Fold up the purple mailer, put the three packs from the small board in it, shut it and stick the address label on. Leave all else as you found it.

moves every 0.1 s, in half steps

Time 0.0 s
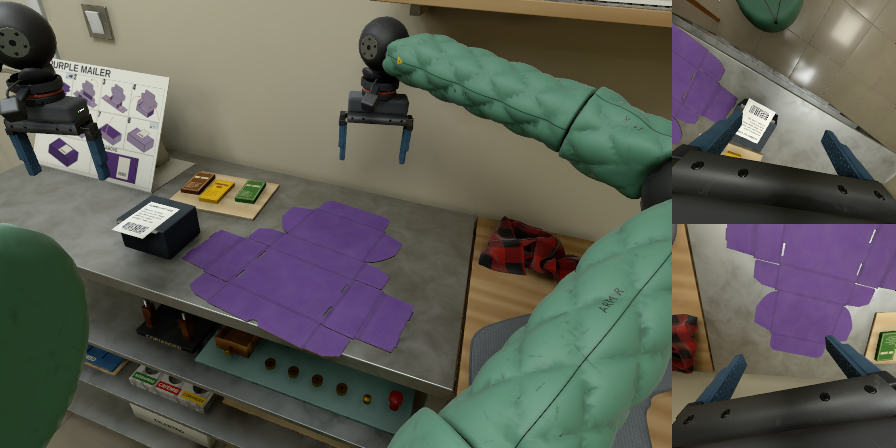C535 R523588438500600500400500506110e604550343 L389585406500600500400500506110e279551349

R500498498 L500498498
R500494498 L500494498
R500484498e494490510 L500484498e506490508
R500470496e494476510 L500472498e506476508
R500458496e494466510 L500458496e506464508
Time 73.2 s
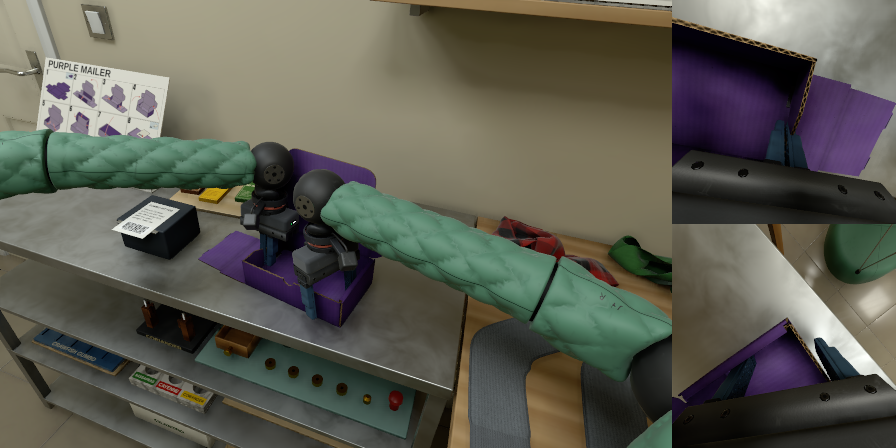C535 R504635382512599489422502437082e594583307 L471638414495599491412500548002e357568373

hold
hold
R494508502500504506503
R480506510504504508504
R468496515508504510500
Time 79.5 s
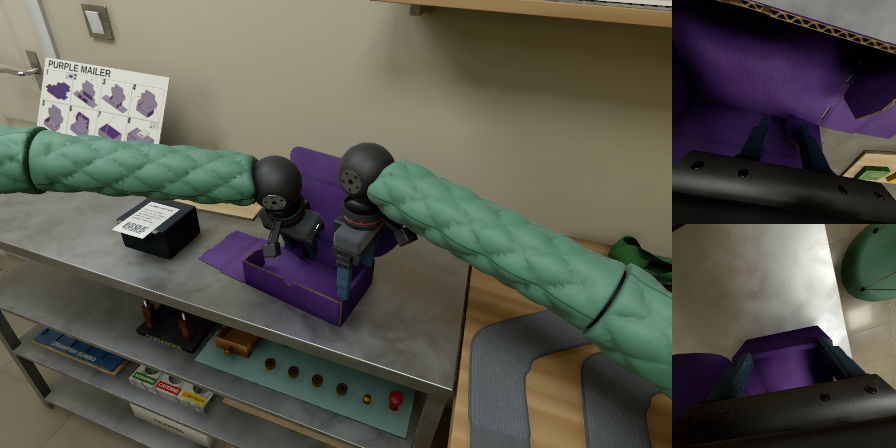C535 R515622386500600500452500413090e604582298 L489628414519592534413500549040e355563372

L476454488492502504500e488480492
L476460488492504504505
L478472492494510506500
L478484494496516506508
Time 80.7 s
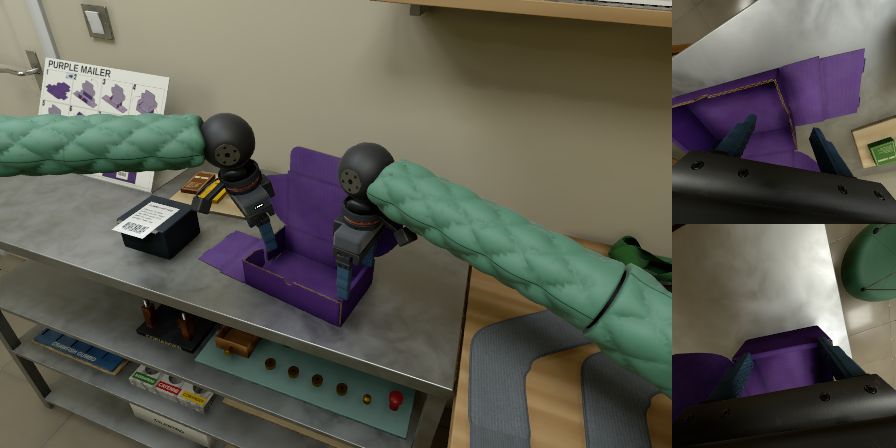C535 R515622386500600500452500413090e604582298 L468618410518597515450496586075e338562365

L458494493496538508500
L458494493496536508508
L458492495496536510500
L460494493496536510507
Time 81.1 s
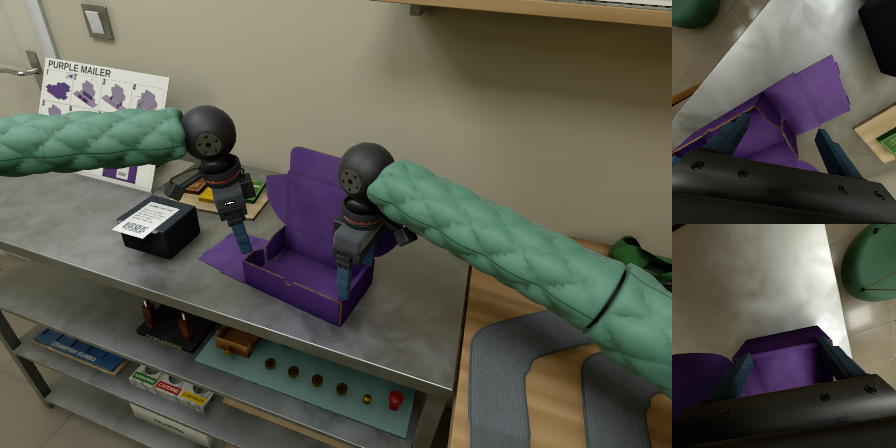C535 R515622386500600500452500413090e604582298 L459617409515599507475497597091e332565362

L460496495496538508500e490506496
L462498497496536508503
R502528498502500502500 L466500499496528506500
R504528496504500506500 L470506501496518504500
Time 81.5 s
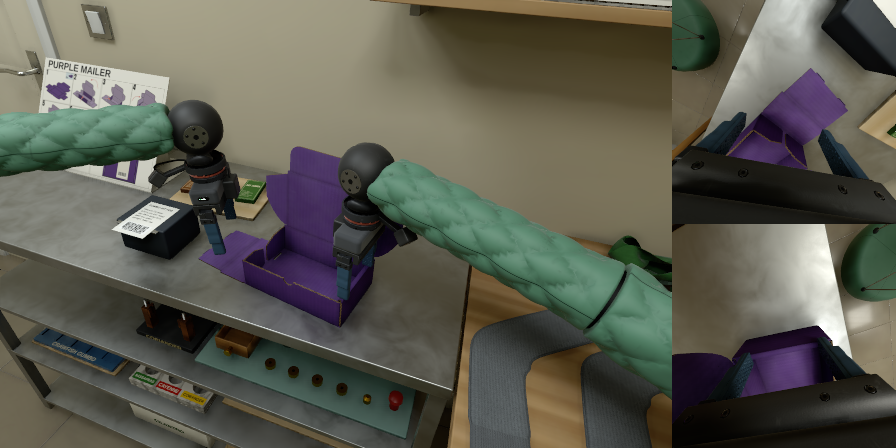C535 R515622386499600500452500413090e604582298 L451617409511599501500499600101e328566360

R506526496506500512500 L460516511498510498500
R506526494508500514500 L448528521500504492500
R506524496508500514500 L437542529500500488500e450536475
R504524496506500510500 L441548529500500488500
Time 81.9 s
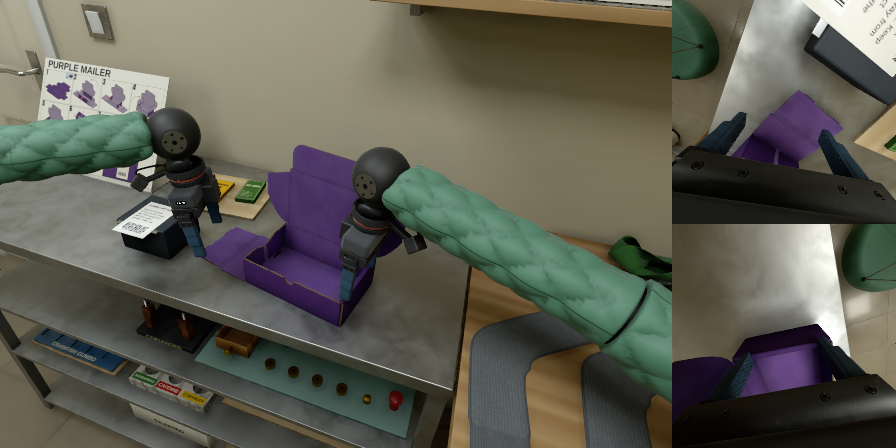C535 R515622386490599505452500412090e608585294 L441623413516599500504500600101e320571356

L460552521500500490500
L482554510500500492500
L500548500500500494500
L508540494500500492500
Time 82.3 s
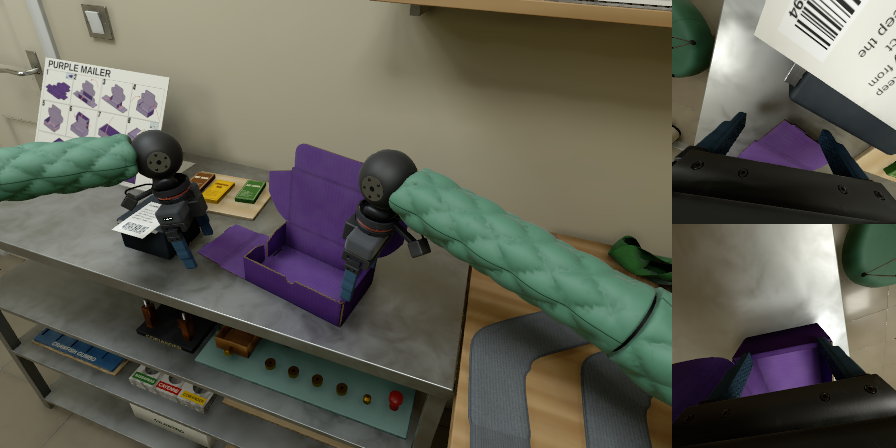C535 R516623385488599507452500412090e610587292 L435634416522598499504500600101e314578353

L516524490498500488500
L522508486496500484500
L524492486496500482500e496508498
L522482486500500482500
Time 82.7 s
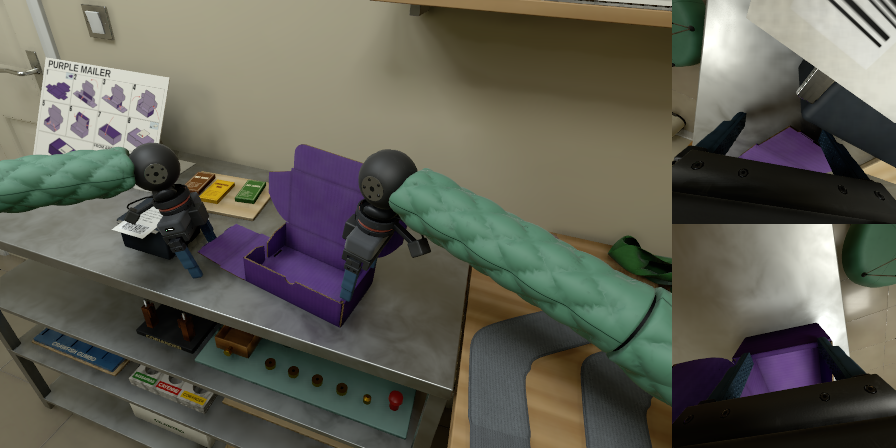C535 R515622386488599507452500412090e609587292 L438637415532595498503501600101e312581352

L526470483504500482500
L530462481510502482500
L532458479516502484500
L530460479520502486500
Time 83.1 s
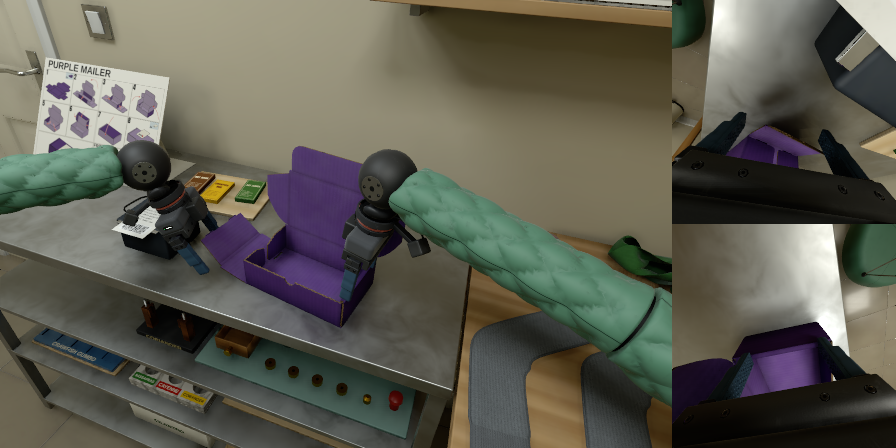C535 R515622386488599507452500412090e610587292 L443630412543590504503494600101e309581350

L526468483520500492500
L520478484520500498500
R500524498498502496500 L524480482524498500500
R500526498496502492500 L526480481526498503500e506484504
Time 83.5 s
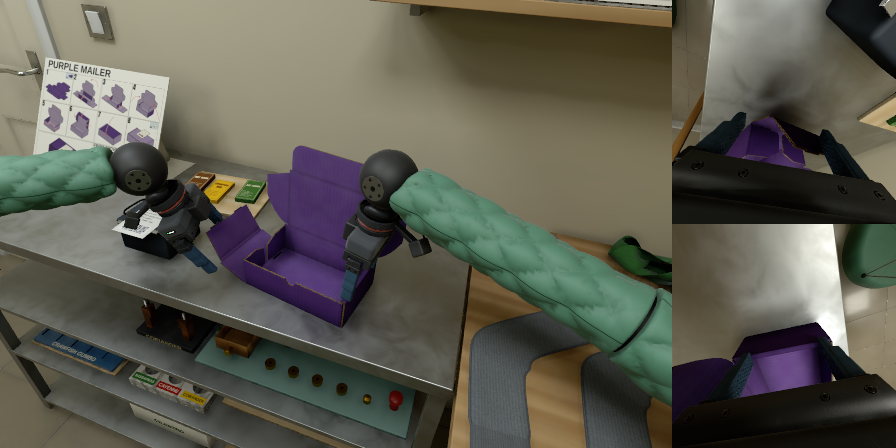C535 R516622385488599507453500412090e609587292 L448625409546587519501478598101e308580348

R498526500492502486500 L526482481524498504500
R496528500490502484500 L524484482522498504500
R496528500492502486500 L528486481520496500500
R498528500494502490500 L534482477518496496500
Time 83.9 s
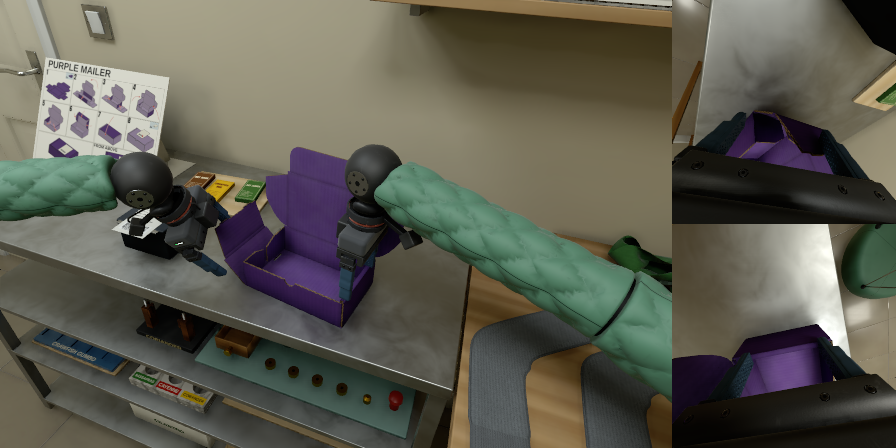C535 R515623386497600502453500412090e605583296 L453622406543584534499463593101e309577349

R498528500496504494500 L541480471518498496500
L545482469518500496500
L542480475518498496500
L540482479516498496500e530490521
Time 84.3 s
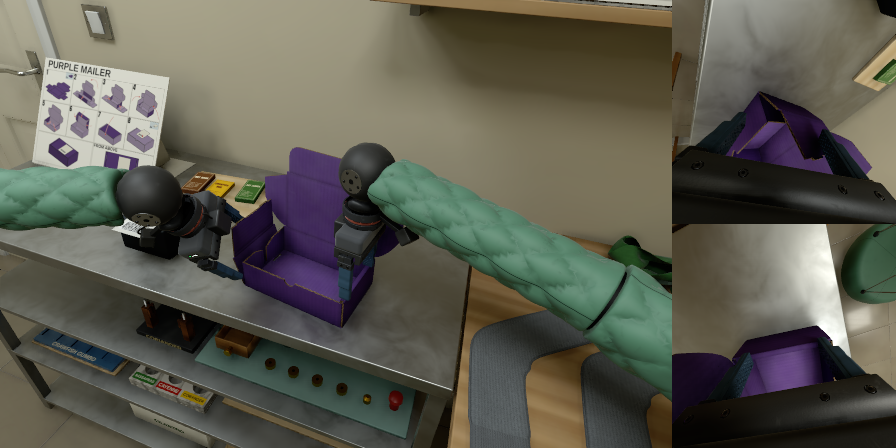C535 R515622386500600500453500412090e604582298 L461618401545577545496451587101e313576352

L540488483512500498500e534488523
L540494491506500500503
L538498497
L538498499500502502504
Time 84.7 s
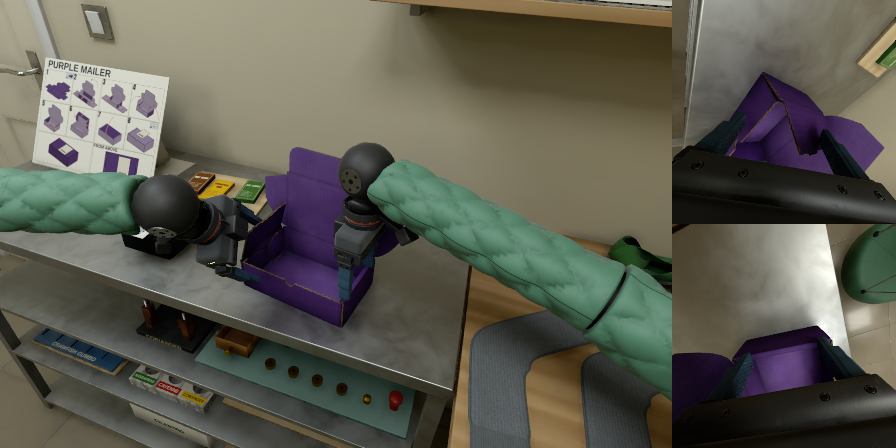C535 R515622386500600500453500412090e604582298 L469617398545575549496447585104e320574357

L538500499
L532500499
L520498498
hold
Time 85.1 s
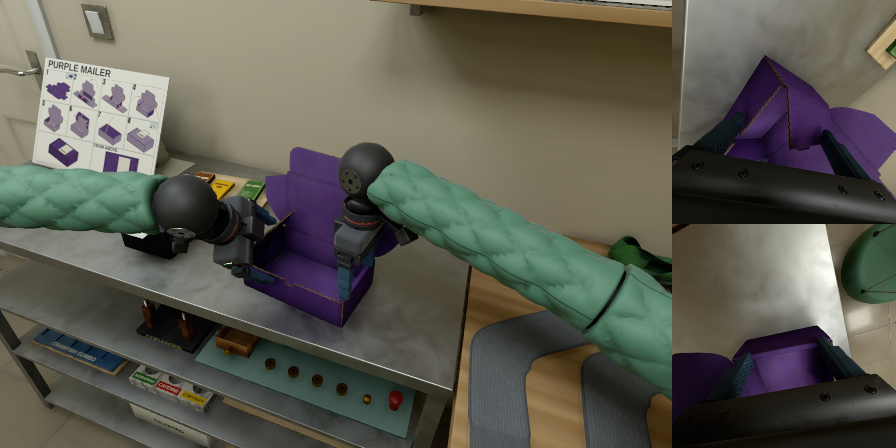C535 R515623386501600500453500412090e604582298 L475617398545575549497447585105e325573360

L502498496500502500500
hold
hold
hold
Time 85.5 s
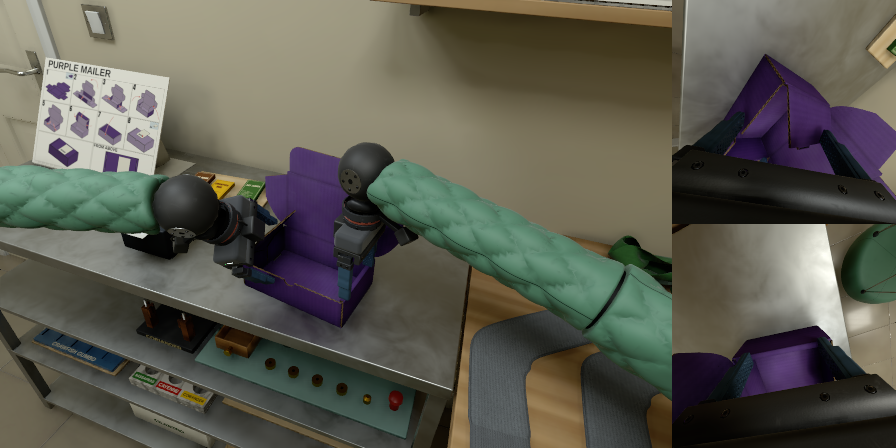C535 R515623386501600500453500412090e604582298 L475617398545575549497447585105e325573360

R500532498 L510502494496498504497
R500536496 L516508490492496506494
L524512486488494510500
L526514485484494512497e552484525
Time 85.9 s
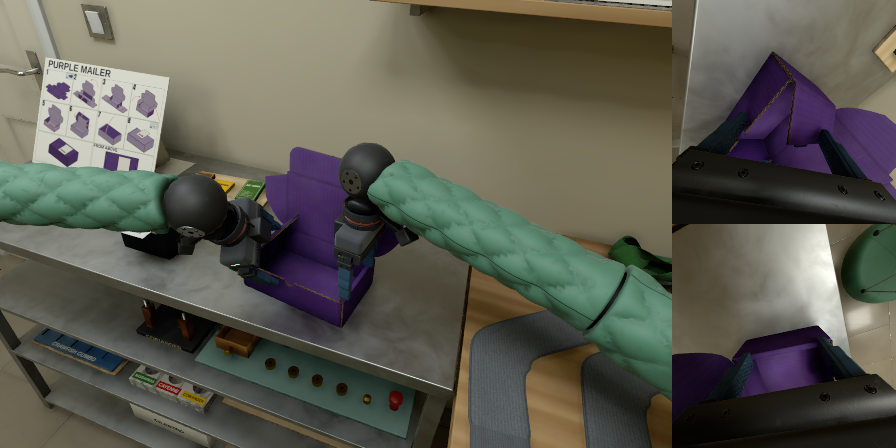C535 R515623386500600500453500412090e604582298 L478619397541579546496451587099e330571363

R500536496500502500500 L524512486484494512500e548484523
L518510488484496510500e544490519
L512510492482496512500e538492517
L508510494478496516494
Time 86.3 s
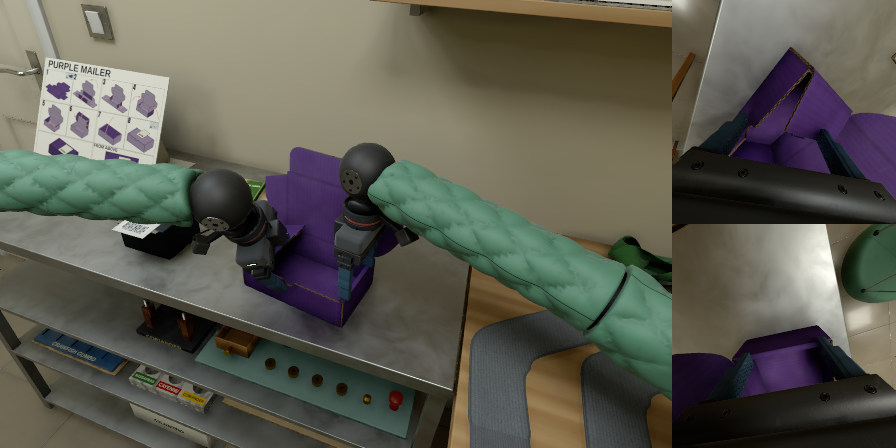C535 R515623386500600500453500412090e604582298 L481621395533587538496461592096e338568366

L510512494474496517500
L510512494474496517497
L508516494474502519500
L508518494474506519497
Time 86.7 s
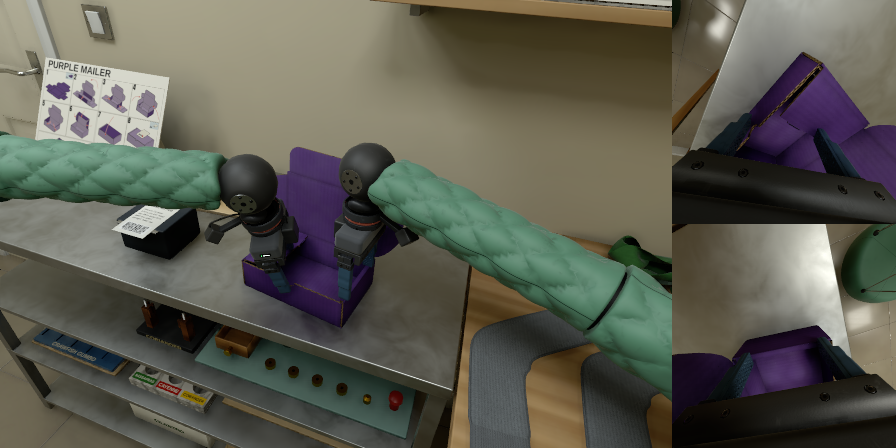C535 R515623386500600500453500412090e604582298 L483624394520596521499479598087e347566369

L506516494478508518500
L504514498482506514500
L498516500484506514500e536504513
L490518504484506516500e532504511
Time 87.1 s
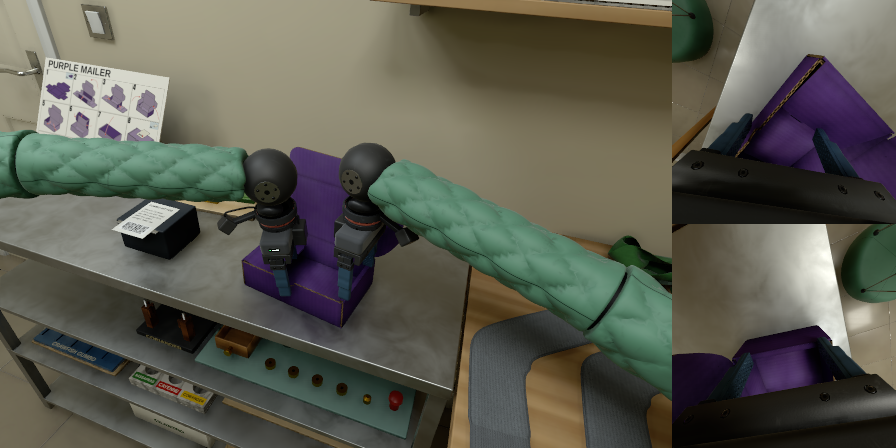C535 R515623386500600500452500412090e604582298 L483628393510599506505493600084e353567372

L486518506490506516500e524504508
L486520508494506514497
L484520510498504512500
L482520510500502514500
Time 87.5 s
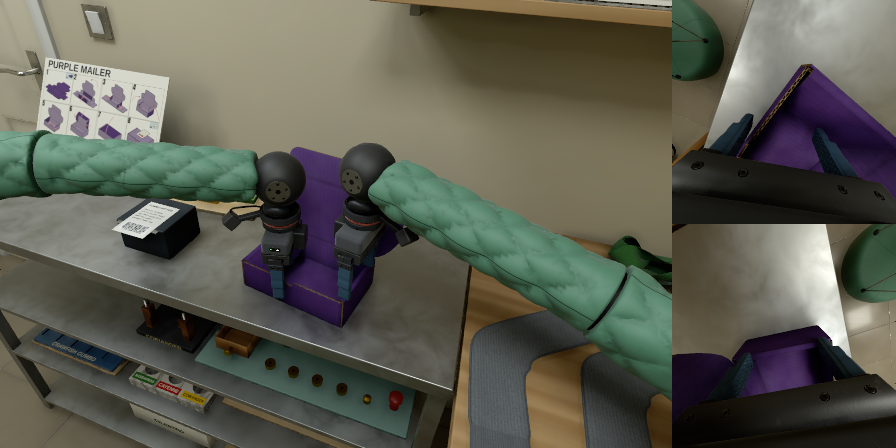C535 R515623386500600500452500412090e604582298 L480632395500600500509500600081e357567373

L480514510502502512500
L482506510502502510500
L482502510500500508500
L482498508500500508503
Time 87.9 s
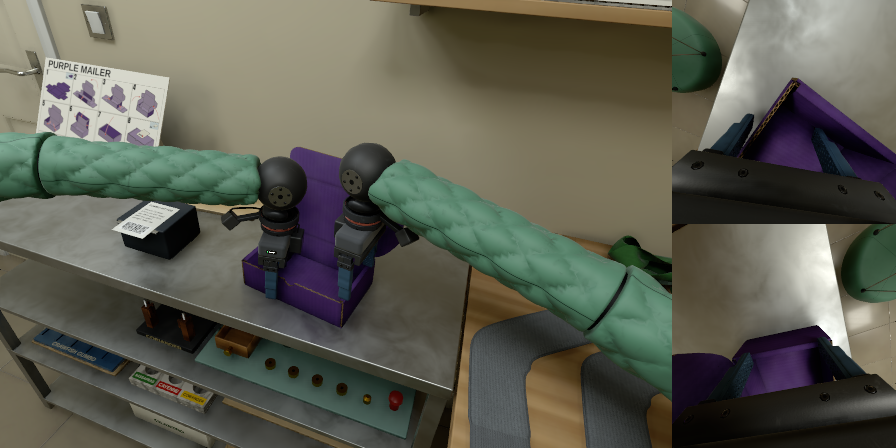C535 R515623386500600500452500412090e604582298 L476635397492600501511500599081e357567373

L484494508502500508500
L486492506502500508500
L484492508502498508500
L482496510
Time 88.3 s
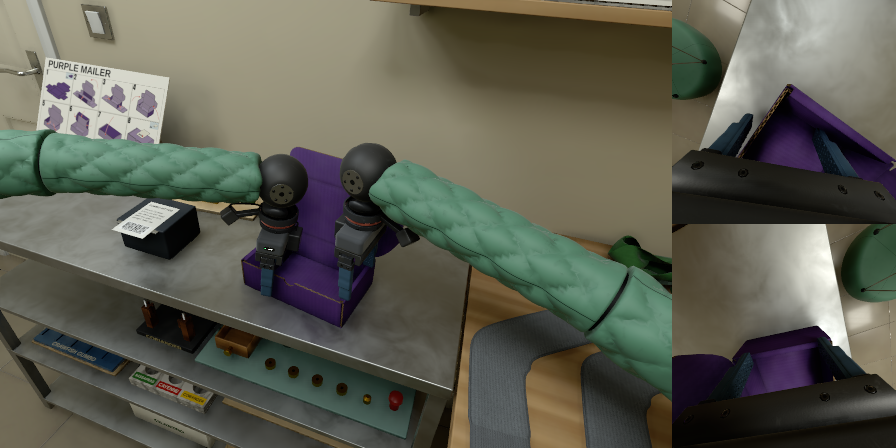C535 R515623386500600500452500412090e604582298 L475633398488599501512500599083e358566373

L478496512502496506500
L474500513502496508500e504496500
L472502513502494508500e504496500
L472504513502492508500e500498500
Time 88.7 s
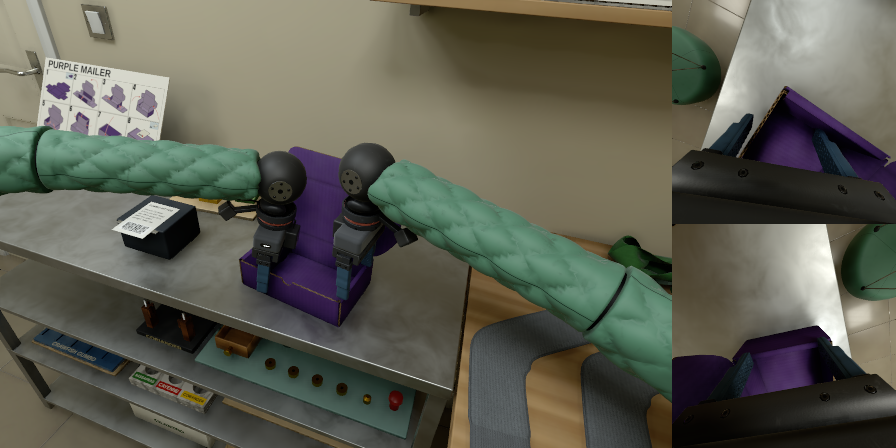C535 R514622386498600501452500412090e604583298 L473632399486599502515500599082e357564372

L474504513
hold
hold
L488504508502490504500
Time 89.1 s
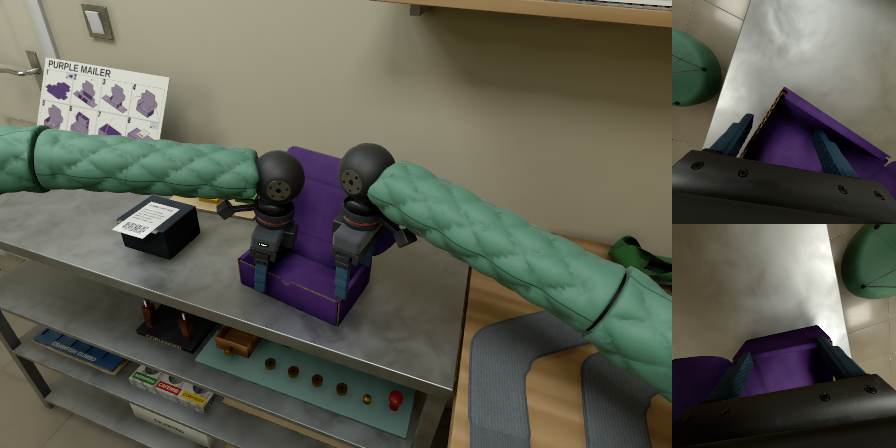C535 R514623386498600501452500412090e604583298 L472632399486599502516500599082e357564372

L496506504502488502500
L502506500502490500500
L510506496502492500500
L516508492500494498500
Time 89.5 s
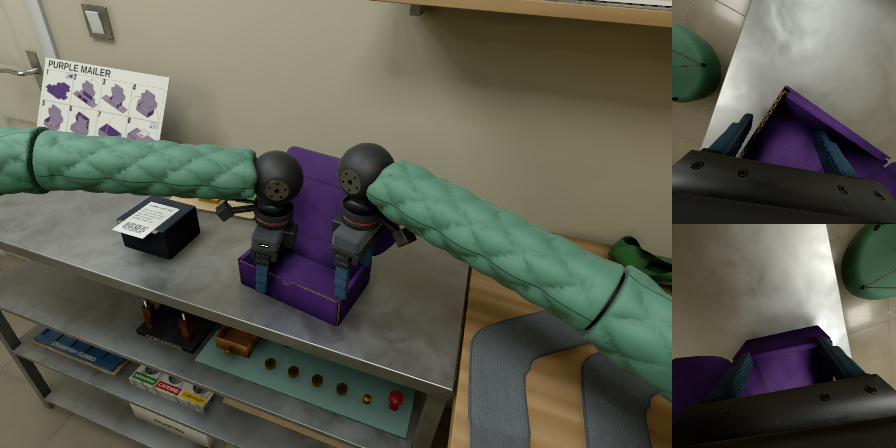C535 R514623386498600501452500412090e604583298 L473633399488599502513499599084e357565372

L520506488500494496500
L518508488500496494500
L514510490500498494500
L506514496498500494500
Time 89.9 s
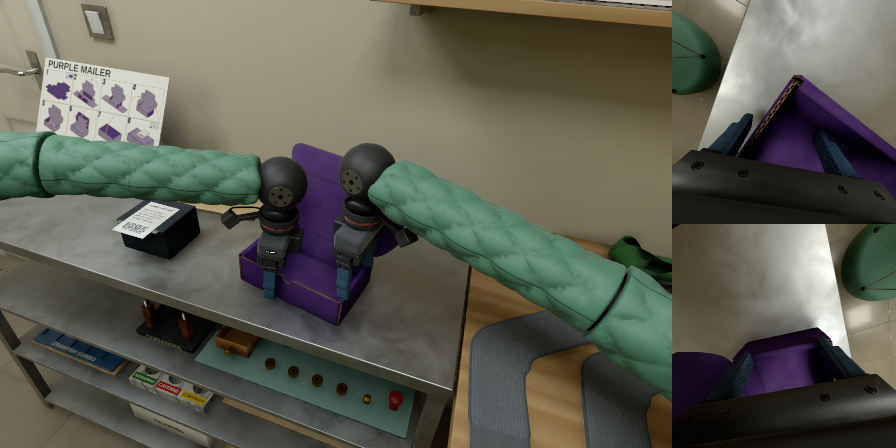C535 R514623386499600501452500412090e604582298 L476635397492600502511499599084e358567373

L500514500
L494508504
L490504506500498502500
L486500508500498504500
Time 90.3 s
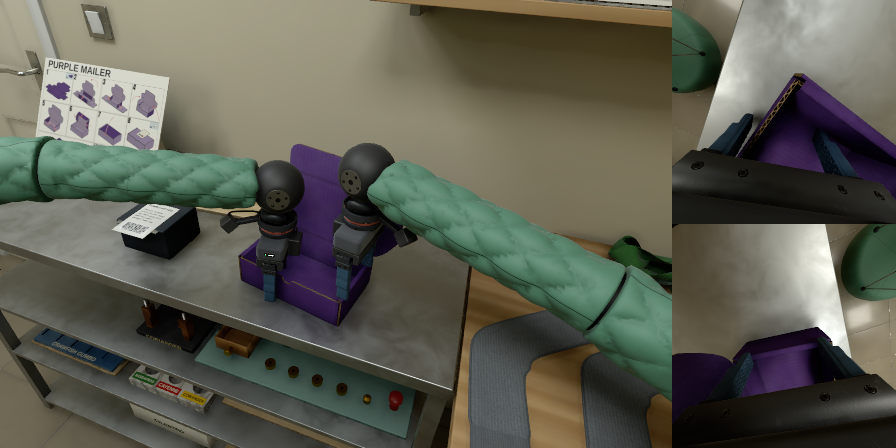C535 R514623386499600501452500412090e604582298 L476636397494600501512500599083e357568373

L482500508500498506500
L482498508502498506500e506494500
L484498508502496506500
L484496508500496506500
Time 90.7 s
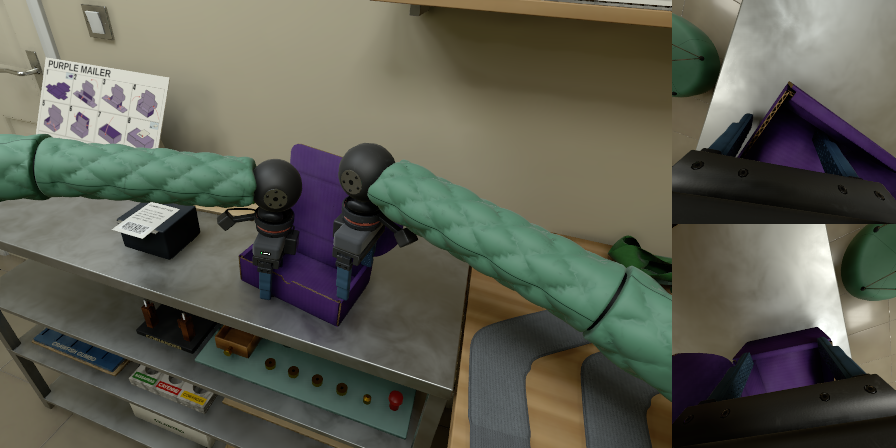C535 R514623386499600501452500412090e604582298 L474636398492600502513499599083e356567373

L482496510500496508500
L482498510502496508500
L484498508502496508500
hold
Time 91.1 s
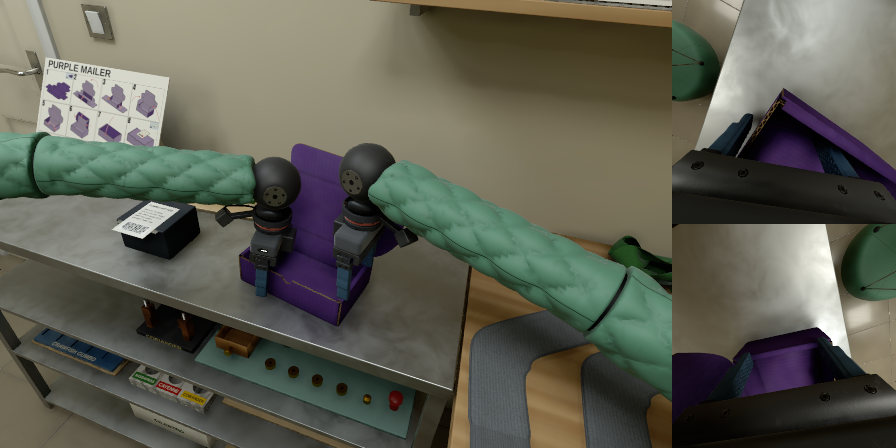C535 R514623386499600501452500412090e604582298 L472635400488599502513499599083e356566372

hold
L494498502
hold
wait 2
L492500504
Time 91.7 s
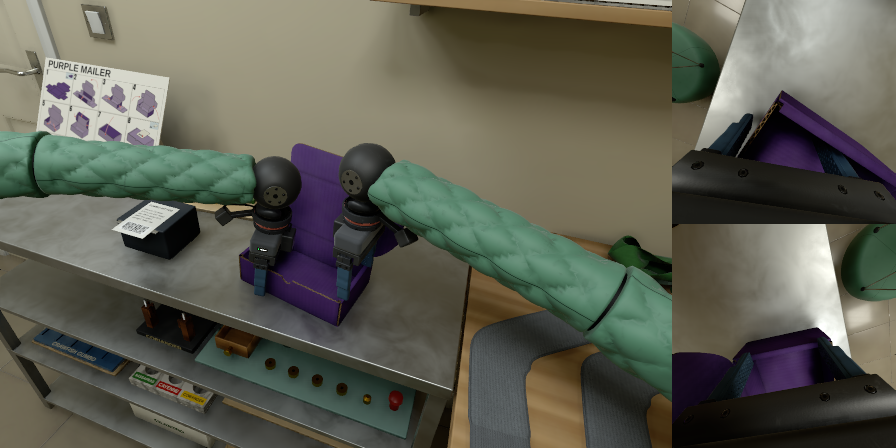C535 R514623386499600501452500412090e604582298 L471635400487599502513500599083e356566372

L488500506
L486502506
L488504506
L492506504
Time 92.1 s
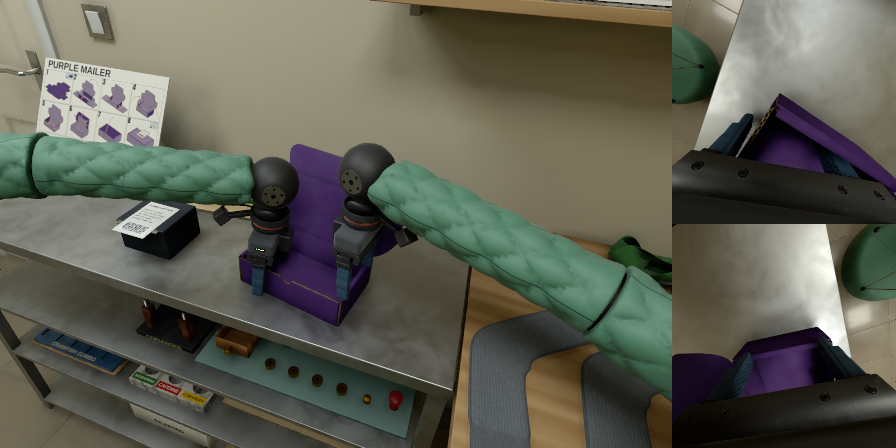C535 R514623386499600501452500412090e604582298 L470636400488599502513500599083e355567372

L492508504
L492510504
L492512504
hold
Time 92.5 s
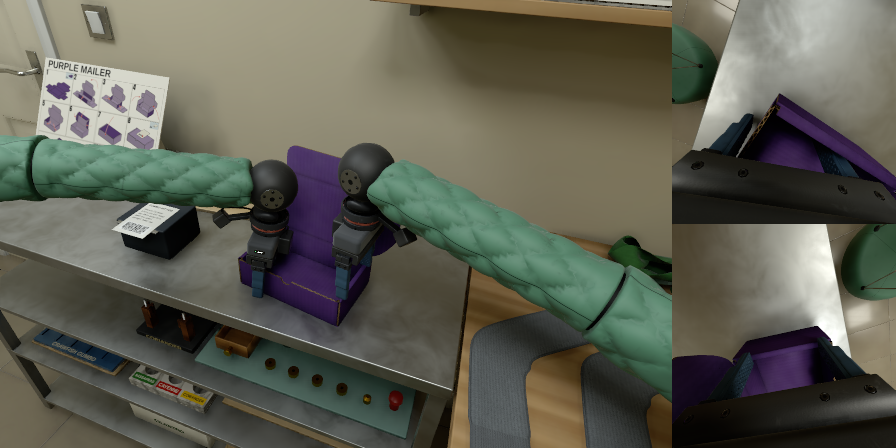C535 R514623386498600501452500412090e604583298 L470637401488599502513499599083e354568372

hold
hold
L498502500
L504498496
L506492494
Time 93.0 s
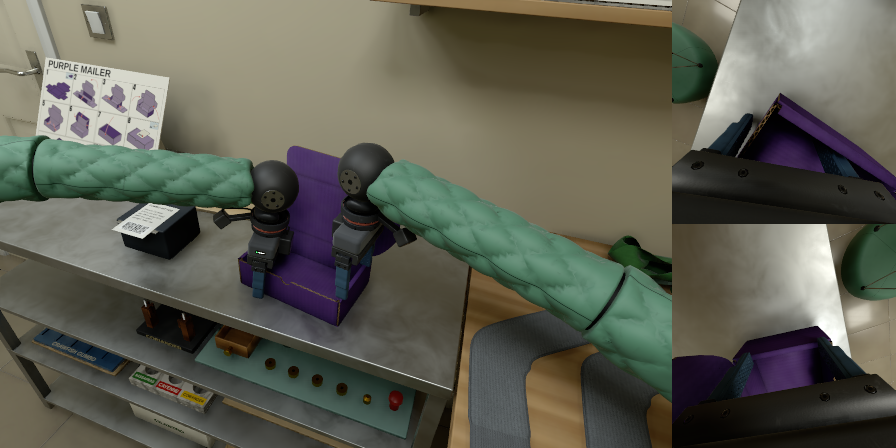C535 R514623386499600501452500412090e604583298 L470637400487599502512499599084e355568373

L508486494
L506480496
L502476498e508490500
L496482500
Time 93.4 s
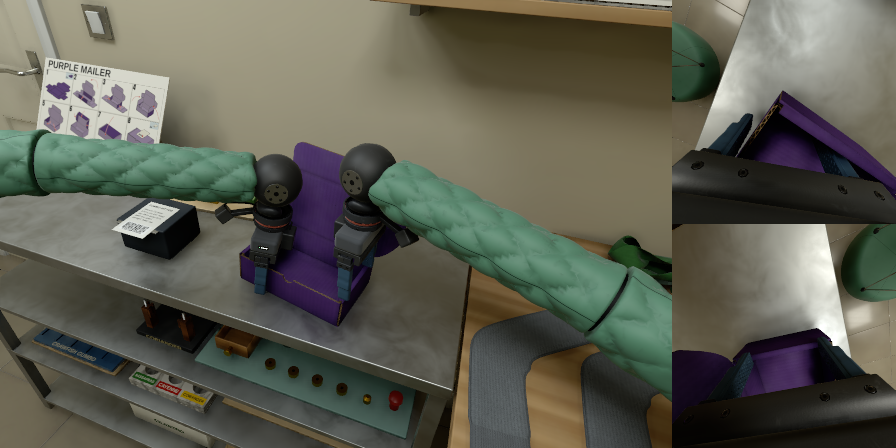C535 R515623386499600500452500412090e604582297 L471634400487599502511499599084e356566372

L492488502
L490494506
L488496508
L486500508500498500500
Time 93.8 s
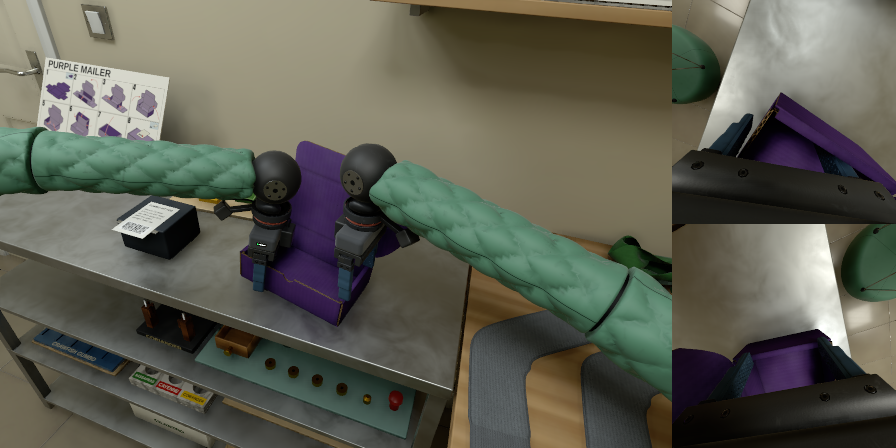C535 R515623386499600501452500412090e604582297 L471633400487599502513500599083e355565372

L486504506
L488506506
L490508506
L490510506
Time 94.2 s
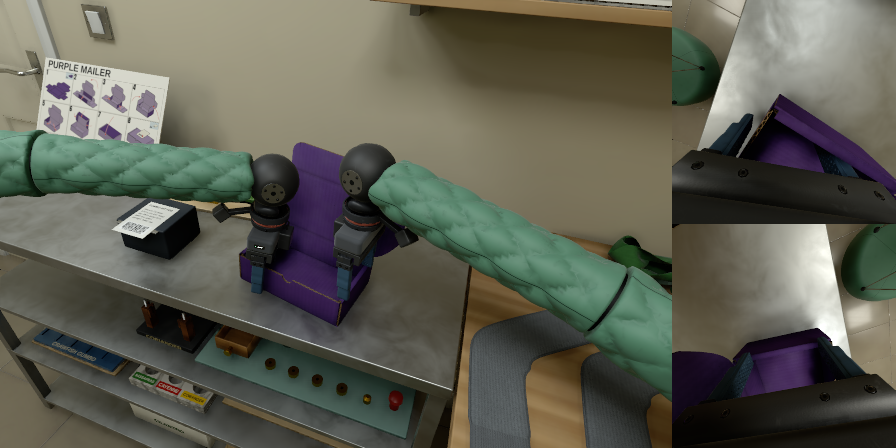C535 R514623386499600501452500412090e604582298 L470635400487599502514500599083e355566372

L492510506
L492512506
L492512506
hold
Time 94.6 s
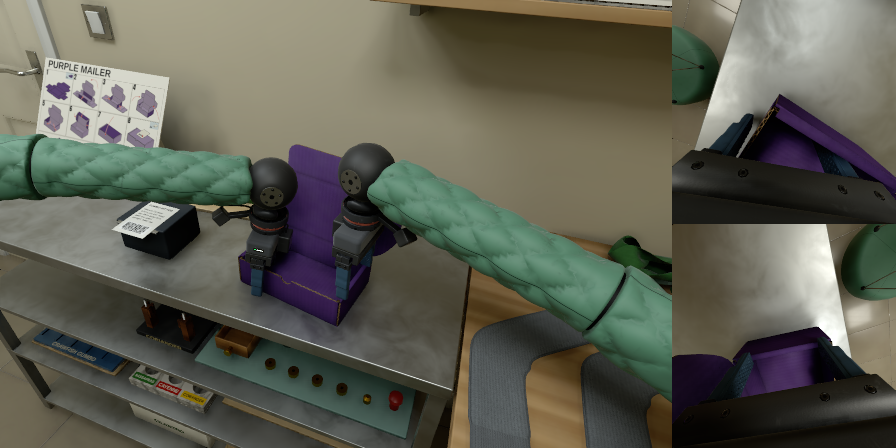C535 R514623386499600501452500412090e604583298 L470637401488599502514500599083e354567372

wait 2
L498504500
L504502496
L504498490
L502492484
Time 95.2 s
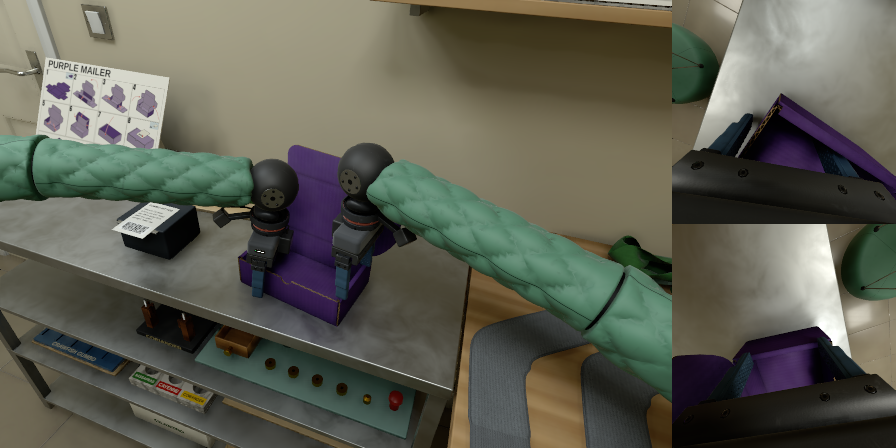C535 R514623386499600501452500412090e604583298 L470637400487599502512500599084e355567372

L496488478e500492498
L492486478
L490486478
L490490478
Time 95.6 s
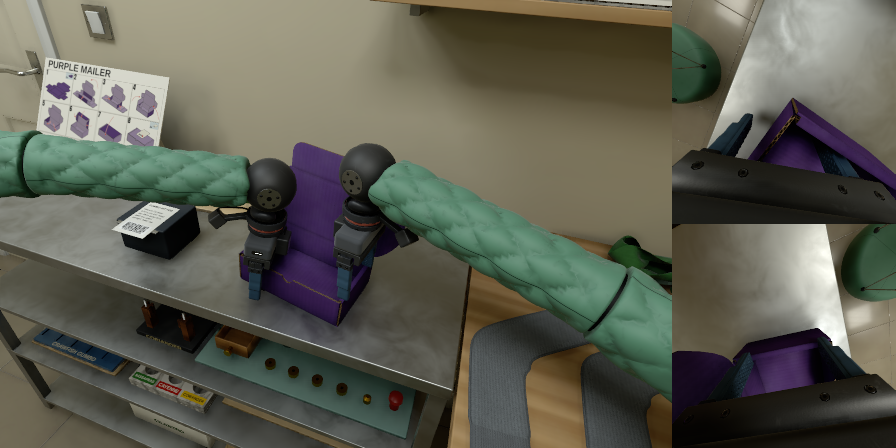C535 R515623386499600501452500412090e604583298 L469634396487599502511499599084e353565371

L488492480
L488494484
L488496492
L488496500
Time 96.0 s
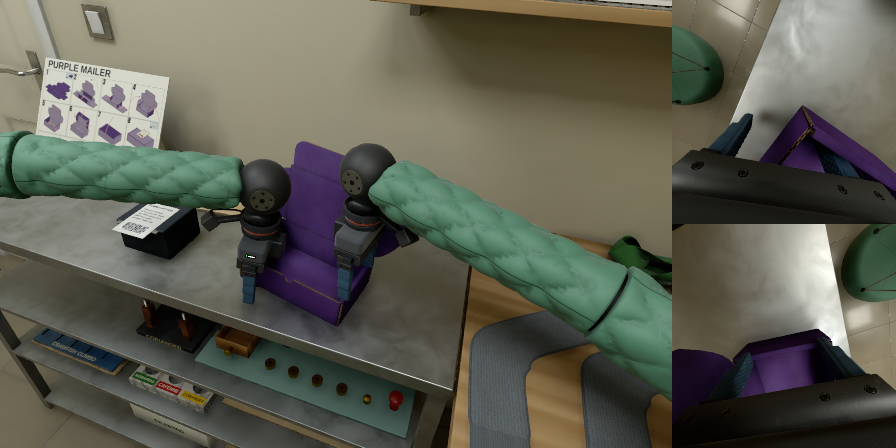C535 R515623386499600500452500412090e604583298 L467633393487599502512500599084e351565370

L486498504
L486498506
L486496506
hold
